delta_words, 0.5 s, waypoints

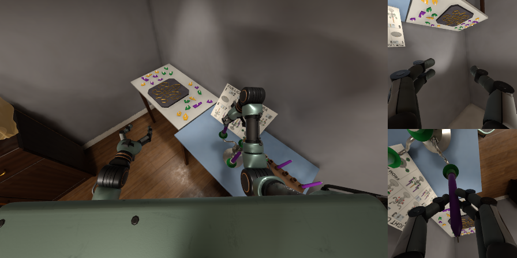R 189 579 413, -14 97 18, -90 -5 -44, 5, tips 0 -12 145, 12 13 146, -12 8 146. L -252 507 324, 6 25 97, -98 -17 10, 68, tips 0 43 146, 12 -41 147, -12 -42 147. Base. Camera 1683, 0 84 54, 100 0 0

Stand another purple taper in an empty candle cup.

R down 11 close 5t500514494i500485493m500491496 L right 0 tipaway 0 open 1t500500500i500500500m500500500 B500500500
